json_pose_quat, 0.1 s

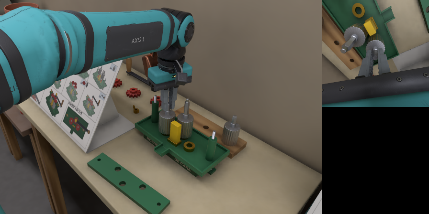R 511 180 142, 0 0 -100, -99 14 0, 12. Base. Camera 88 -318 591, 51 64 -57, 80 -60 4
{"arm": {"position": [0.511, 0.180, 0.142], "rotation": [0.002, -0.655, 0.756, 0.000], "gripper": 0.012}, "base": [0.000, 0.000, 0.000]}

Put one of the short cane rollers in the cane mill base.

{"arm": {"position": [0.511, 0.180, 0.144], "gripper": 0.000}}
